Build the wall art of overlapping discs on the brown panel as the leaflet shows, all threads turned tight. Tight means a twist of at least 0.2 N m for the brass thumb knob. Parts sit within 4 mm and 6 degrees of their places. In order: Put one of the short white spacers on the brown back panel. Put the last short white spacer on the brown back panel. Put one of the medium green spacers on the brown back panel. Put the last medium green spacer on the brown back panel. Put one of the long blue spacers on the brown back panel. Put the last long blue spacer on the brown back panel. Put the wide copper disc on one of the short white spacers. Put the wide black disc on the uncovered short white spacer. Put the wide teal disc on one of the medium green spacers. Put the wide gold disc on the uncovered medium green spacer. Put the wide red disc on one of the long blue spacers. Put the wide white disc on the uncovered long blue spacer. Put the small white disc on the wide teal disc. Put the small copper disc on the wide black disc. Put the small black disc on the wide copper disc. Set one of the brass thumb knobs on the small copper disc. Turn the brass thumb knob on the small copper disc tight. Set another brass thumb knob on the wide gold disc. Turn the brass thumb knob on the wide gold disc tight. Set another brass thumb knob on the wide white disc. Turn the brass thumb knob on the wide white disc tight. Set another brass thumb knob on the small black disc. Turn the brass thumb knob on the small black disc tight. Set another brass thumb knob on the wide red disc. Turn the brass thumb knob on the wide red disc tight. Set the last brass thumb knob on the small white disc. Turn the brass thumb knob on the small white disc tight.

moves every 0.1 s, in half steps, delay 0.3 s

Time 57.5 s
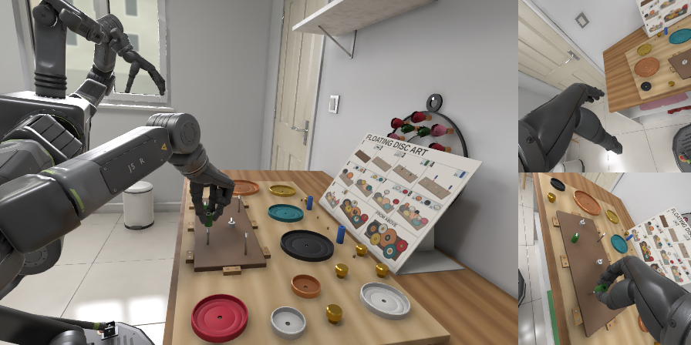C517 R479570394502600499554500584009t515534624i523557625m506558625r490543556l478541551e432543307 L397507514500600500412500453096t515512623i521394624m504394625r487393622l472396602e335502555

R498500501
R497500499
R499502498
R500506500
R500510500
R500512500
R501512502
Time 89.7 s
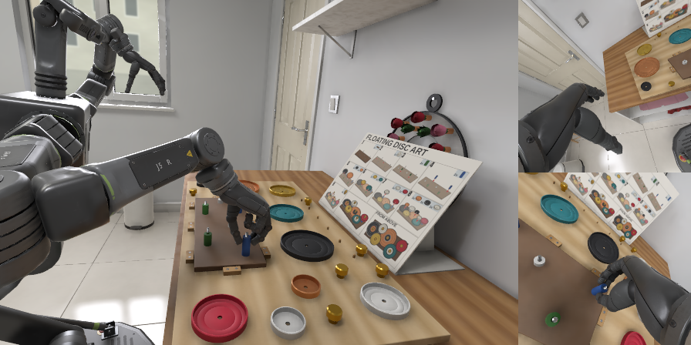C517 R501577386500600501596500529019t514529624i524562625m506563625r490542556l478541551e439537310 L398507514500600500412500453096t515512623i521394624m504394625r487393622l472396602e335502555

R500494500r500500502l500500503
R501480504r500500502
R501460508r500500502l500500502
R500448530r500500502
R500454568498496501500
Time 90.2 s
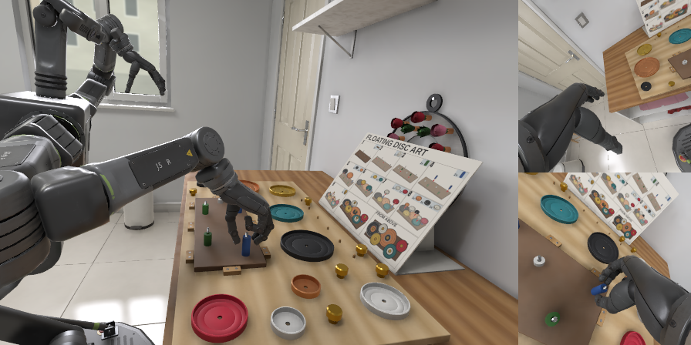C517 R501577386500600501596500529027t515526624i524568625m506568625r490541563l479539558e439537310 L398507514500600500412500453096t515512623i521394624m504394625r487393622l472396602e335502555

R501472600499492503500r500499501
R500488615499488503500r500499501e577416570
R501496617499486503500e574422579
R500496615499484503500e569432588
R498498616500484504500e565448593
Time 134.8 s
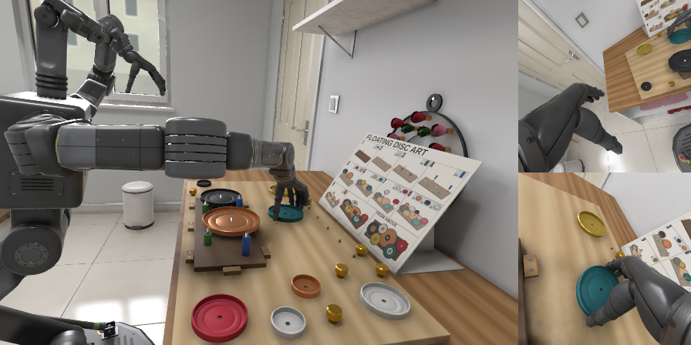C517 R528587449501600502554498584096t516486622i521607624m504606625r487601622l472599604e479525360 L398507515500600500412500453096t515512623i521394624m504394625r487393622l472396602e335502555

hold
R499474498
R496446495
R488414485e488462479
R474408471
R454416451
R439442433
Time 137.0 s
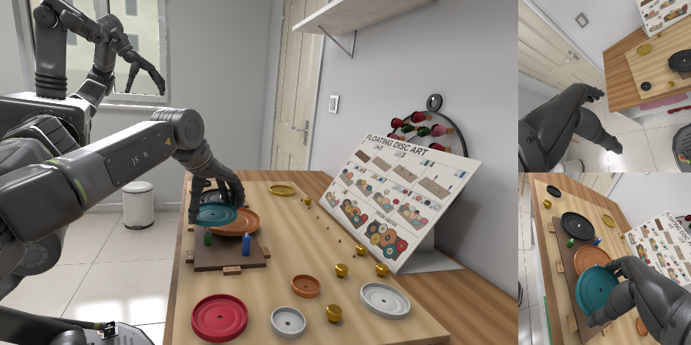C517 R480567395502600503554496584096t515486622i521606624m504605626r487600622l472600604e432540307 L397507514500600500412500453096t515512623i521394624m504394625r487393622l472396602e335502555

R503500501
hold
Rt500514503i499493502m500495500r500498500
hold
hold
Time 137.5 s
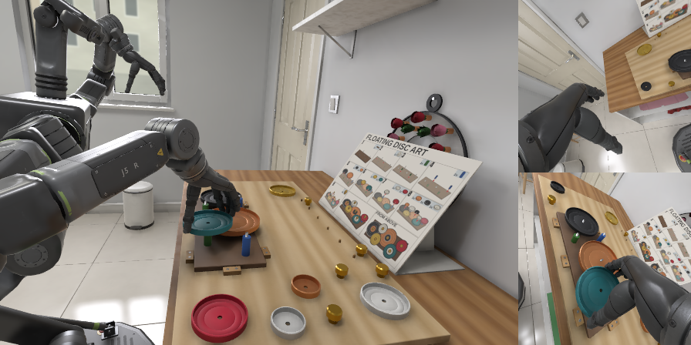C517 R479571394501600502554497584096t514485622i521605624m504604626r487600622l472600604e429541306 L398507514500600500412500453096t515512623i521394624m504394625r487393622l472396602e335502555

hold
R503500503t500512502i499490503m501493501r500497501
hold
hold
hold
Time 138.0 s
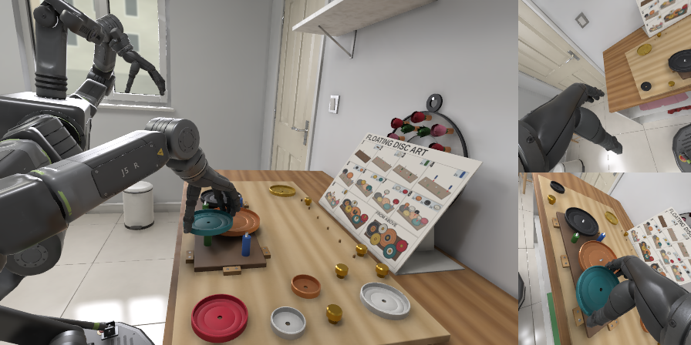C517 R479571394501600502554497584096t515487622i521607624m504606625r487601621l472600604e429541306 L398507514500600500412500453096t515512623i521394624m504394625r487393622l472396602e335502555

R498504501t497510502m501491501
R498508501
R498506501
hold
hold
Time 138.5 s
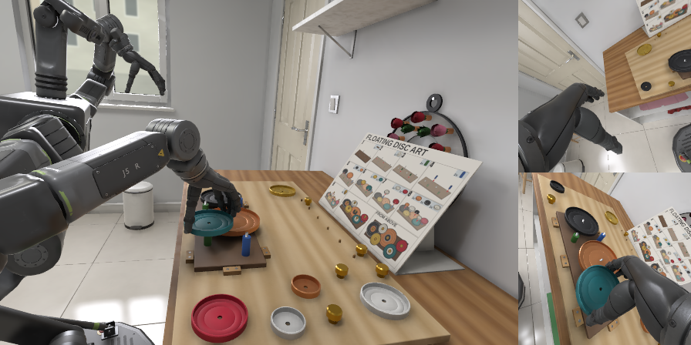C517 R479572394501600502554497584096t516487623i521607624m504606625r487601622l472600604e429541306 L398507514500600500412500453096t515512623i521394624m504394625r487393622l472396602e335502555

hold
Rt497512502i500491503m501493501
hold
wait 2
R501500502
R501504502
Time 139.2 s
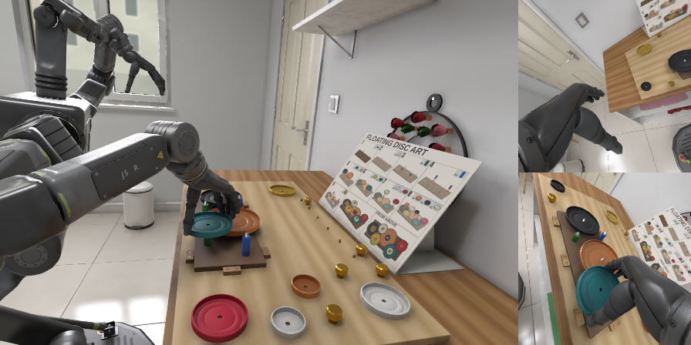C517 R479572394501600502554497584096t515487622i522606624m505606625r487600622l472600604e429541306 L397507514500600500412500453096t515512623i521394624m504394625r487393622l472396602e335502555

R501508502
R500510500
R500510500e496508500
R501510502e498510501
R501510502t498510502i499490503
R501510502
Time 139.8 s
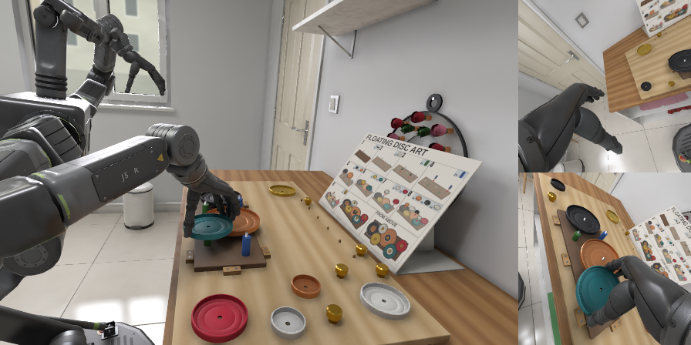C517 R479574394501600502554497584096t515487622i522607624m505606626r487601622l472600604e428541306 L398507514500600500412500453096t515512623i521394624m504394625r487393622l472396602e335502555

R501510502
hold
hold
Rt499508502i499492503m500494501
Rt500504501i500496501m500497500r500499500
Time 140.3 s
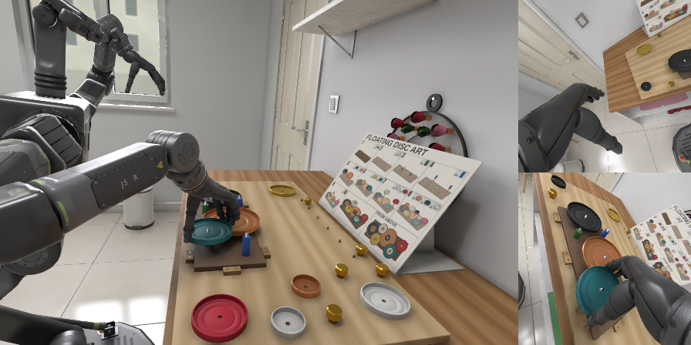C517 R479577394501600502554497584096t515486622i522606624m505605626r487600622l472600604e428543306 L397507514500600500412500453096t515512623i521394624m504394625r487393622l472396602e335501555

Rt500500501i500501500m500501500r500501500
Rt500499500i500502499m500502499l500501499
Ri500503499m500503499r500503500l500502499
Rt501500500i500505498m500503499r500503500l500504498
Rt500498499i500505497m500504498r500504500l500505498
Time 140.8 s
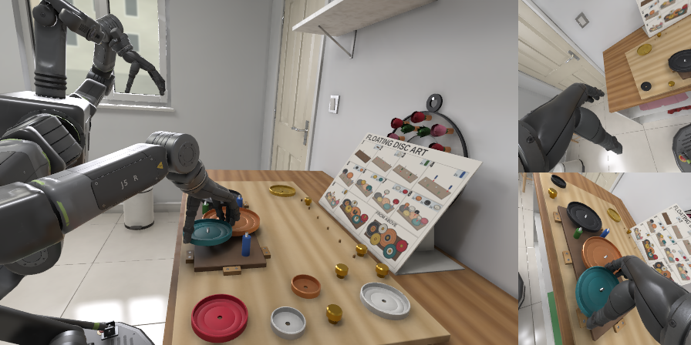C517 R479577394501600502554497584096t514484621i522605624m504605626r487600622l472600604e428543306 L397507514500600500412500453096t515512623i521394624m504394625r487393622l472396602e335501555

Rt500492495i500510493m500509494r500512495l500511493
Rt500494496i500509494m500507495
Rt500497498i500506496m500503498l500507495
Rt500501500i500499500l500503498
Rl500501499
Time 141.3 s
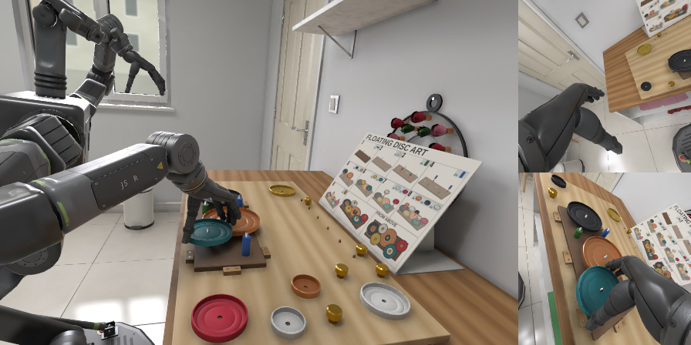C517 R479577394501600502554497584096t515480620i521611622m504611623r487607621l472607601e428543306 L397507514500600500412500453096t515512623i521394624m504394625r487393622l472396602e335501555

Rt500502499r501500500
R500496500t500501500
R501492502l499502499
R502474506
R506452511
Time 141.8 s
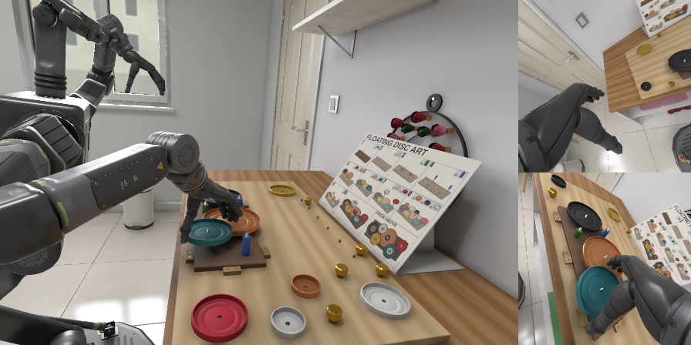C517 R479577394501600502554497584096t515478618i521614619m504614621r487615617l473611598e428543306 L397507514500600500412500453096t515512623i521394624m504394625r487393622l472396602e335501555

R518448538
R535460572500502500500
R547478598500504500500
R552490606500508500500
R550498607500508500500
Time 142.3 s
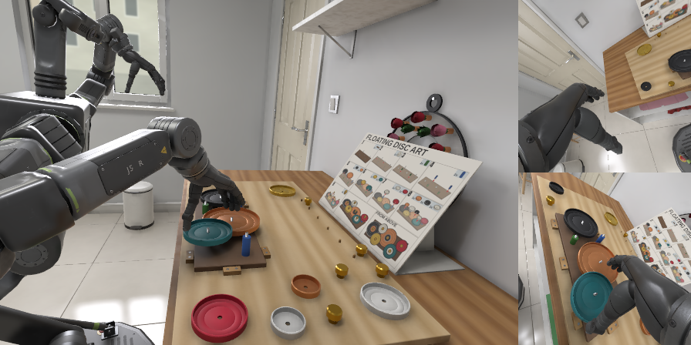C517 R480569397501600503554497584096t515479618i521614619m504614621r488615617l472612596e433539307 L397507514501600500412501453096t515512623i521394624m504394625r487393622l472396602e335501555

R550500607500508500500
R550500605500510500500e581448598
R550498605499510498500e572452601
R552498605499510498500e563462607
R552498605501510497500e552466606
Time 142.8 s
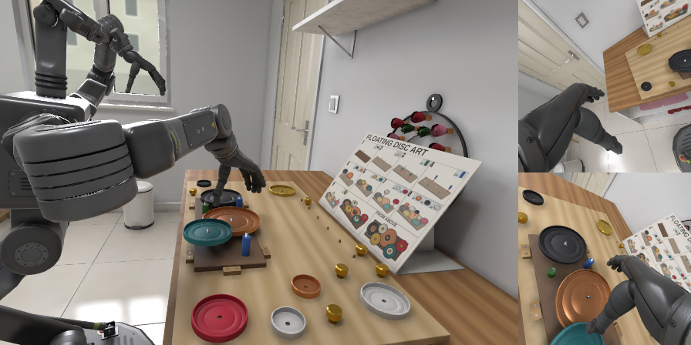C517 R492566423501600502558498581096t515479618i521614619m504614621r488615617l472613596e459523326 L398507514500600500412500453096t515512623i521394624m504394625r487393622l472396602e335501555

R552500605502510499500
R552498605502510499500
R550500605502510499500
R550498605501510497500
R551498603499510498500e515500616
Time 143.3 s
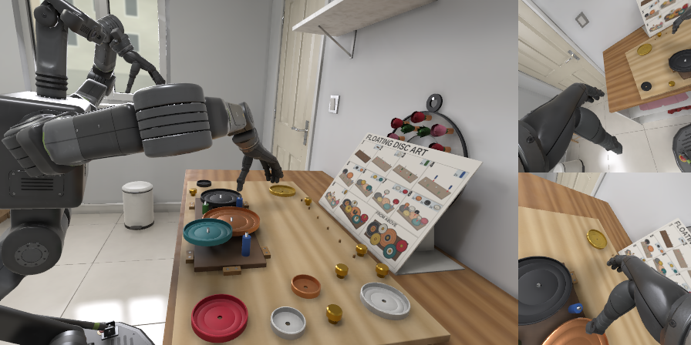C517 R505566450501600501565499576096t515479618i521614619m504614621r488615617l472613596e475513353 L398507515500600500412500453096t515512623i521394624m504394625r487393622l472396602e335502555

R551498603499510498500e507500621
R550502601501508497500e500508621
R550504601502506499500
R549524593502504499500
R543540580501504497500
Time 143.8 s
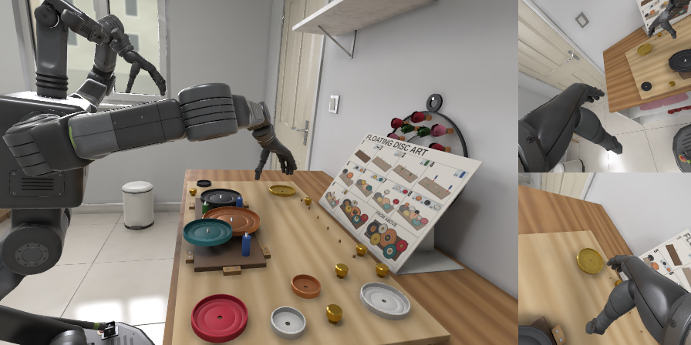C517 R518566477500600500571500570096t515479618i521614619m504614621r488615617l472613596e480512383 L398507515500600500412500453096t515512623i521394624m504394625r487393622l472396602e335501555

R530556553
R515552524
R507538502
R503520497
R502506495
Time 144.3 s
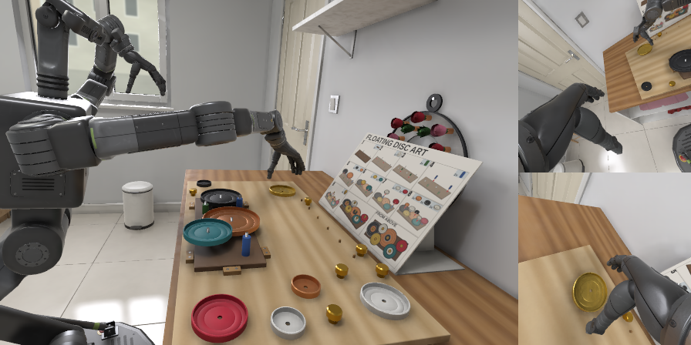C517 R529574500500600500574500568096t515479618i521614619m504614621r488615617l472613596e477522411 L398508515500600500412500453096t515512623i521394624m504394625r487393622l472396602e335502555

hold
hold
hold
hold
hold
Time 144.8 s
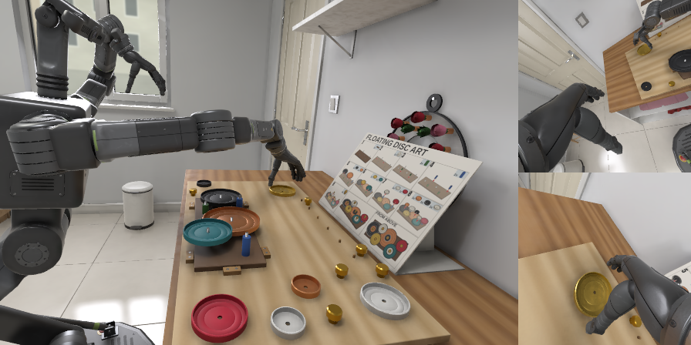C517 R530580500501600501574499567096t515479618i521614619m504614621r488615617l472613596e477525413 L398507515500600500412500453096t515512623i521394624m504394625r487393622l472396602e335502555

hold
R498498494
R497496493
hold
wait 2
R497514499
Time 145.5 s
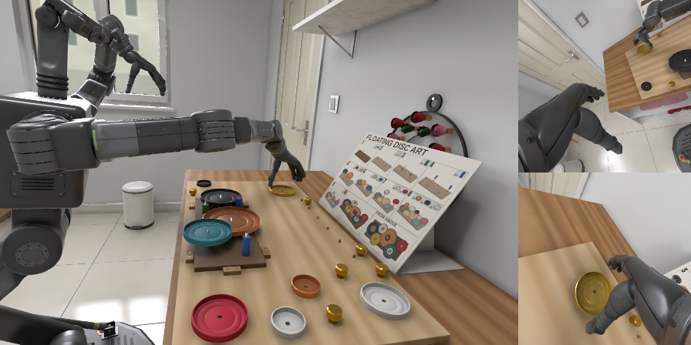C517 R530580500501600501574499567096t515479618i521614619m504614621r488615617l472613596e477525412 L398507515500600500412500453096t515512623i521394624m504394625r487393622l472396602e335502555

R497528499
R499534498e499512509
R499528498
R499516498
R499508496
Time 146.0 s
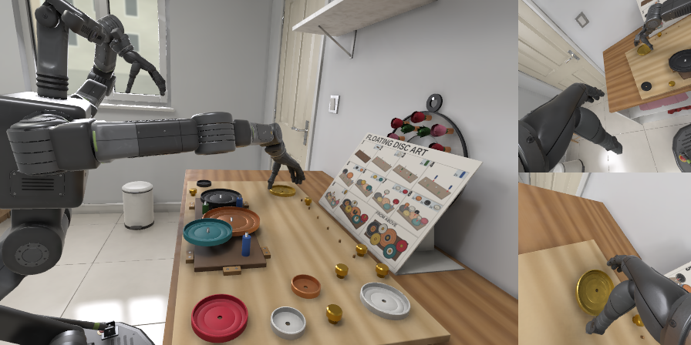C517 R529583500501600501574499567096t515479618i521614619m504614621r488615617l472613596e477526412 L398507515500600500412500453096t515512623i521394624m504394625r487393622l472396602e335502555

hold
hold
R499498498
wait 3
Rt500502501i500499501m500498501r500497502l500498502
Rt500504503i500497503m500496503r500495503l500496503
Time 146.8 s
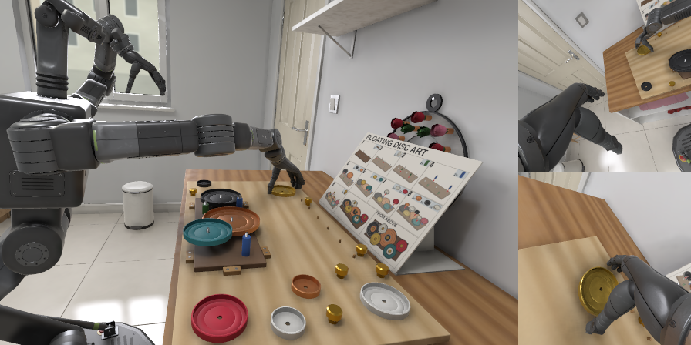C517 R529587500501600501574499567096t515479618i521614619m504614621r488615617l472613596e477528413 L398507515500600500412500453096t515512623i521394624m504394625r487393622l472396602e335501555

Ri500496503m500496503
Rt501505503i500493504m500496503r500495503l500495504
Rt501506503i500491504m500495503r500495502l500493504
Rt500507503m500494502r500495501
Rt500506502i500494502m500494501r500495500l500497502
Rt500505502i500496501m500495500r500495500l500501500
Rt500499500i499500500m500496500r500494500
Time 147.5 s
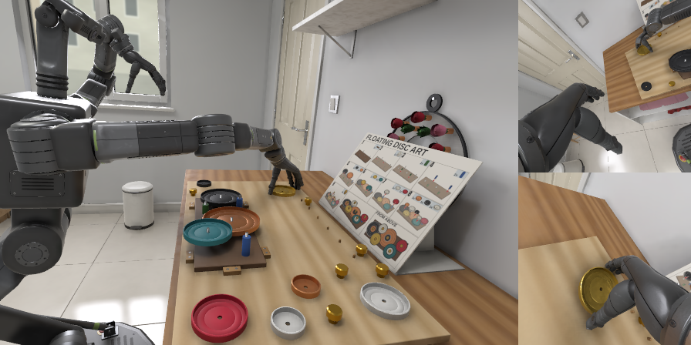C517 R529587500501600501574499567096t515485622i521607624m504609625r488608621l472605602e477528413 L398507515500600500412500453096t515512623i521394624m504394625r487393622l472396602e335501555

Ri500501500m500496500r500494500l500498501
Rm500496500r500494500l501496502
Rt500504501i500496501m499500500r500498500l500496502
Rt500511503i500494502m500499500
Rt500517504i500492502m500498500
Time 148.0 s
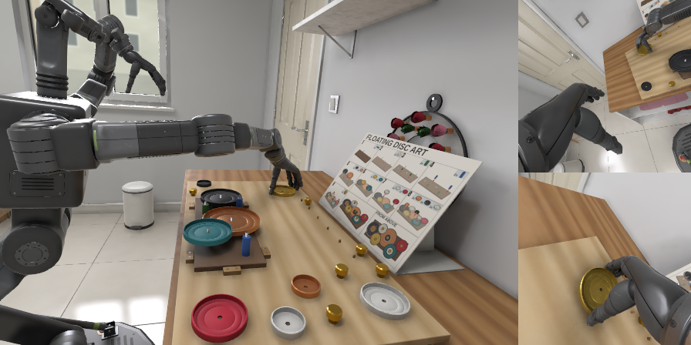C517 R530587500501600501574499567096t515488623i521604625m504602625r488599621l472602604e477528413 L398507515500600500412500453096t515512623i521394624m504394625r487393622l472396602e335501555

Rt500518504i500492502m500497500
Rt500518504i499490502m500495500l500501500
Ri499489502r500499500l500499500
hold
hold
R499472496
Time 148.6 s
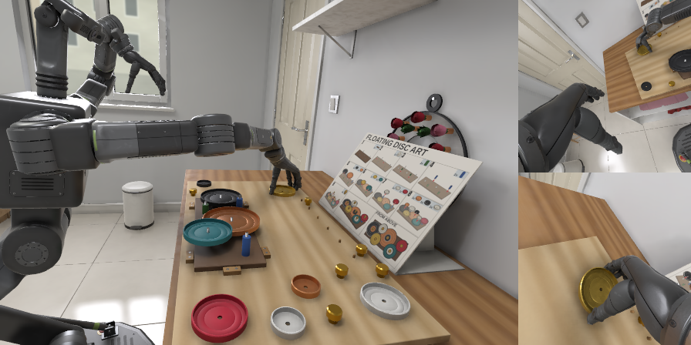C517 R529587500501600501574499567096t515491624i521602625m504601625r488597621l472596606e477528413 L398507515500600500412500453096t515512623i521394624m504394625r487393622l472396602e335501555

R495442493
R487410483502496499500
R474402469500490500500
R455410448500486500500e511440426
R436438432500486500500e511448402
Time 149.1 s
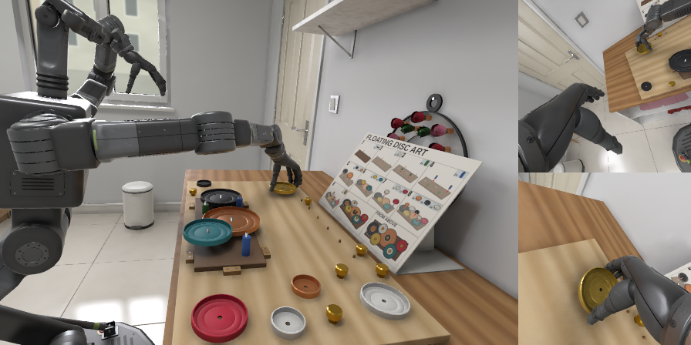C517 R529582500501600501574499567096t515490624i521601625m504601625r488596621l472595607e477525412 L398508515500600500412500453096t515512623i521394624m504394625r487393622l472396602e335501555

R425468419501484502500e508460390
R420488412499482503500
R420496410499480503500
R418500411499480503500
R418500411501480502500e487498396
